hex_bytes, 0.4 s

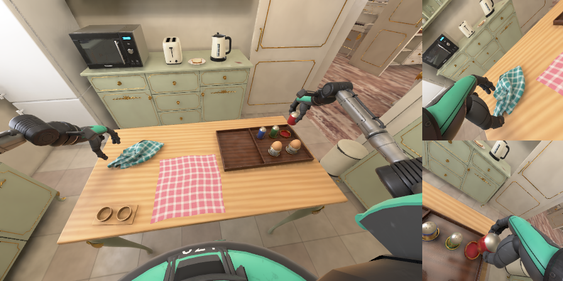R 416 430 559, 0 100 0, 0 0 100, 40, tips 16 19 124, 24 73 126, 6 73 125, -10 43 56, -22 41 51. L -386 421 342, 1 100 0, -5 0 -100, 62, tips 15 -8 125, 24 -85 125, 7 -85 125, -10 -40 66, -21 -39 59. Base. Head -8 46. Camera 566, 0 74 68, 100 0 0

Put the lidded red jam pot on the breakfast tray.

7F27EFAC3800800800BDC8008008008008008008008008008008008008008008008008008008008008005B8800800800800800800800800800800800800800800800800800800800800
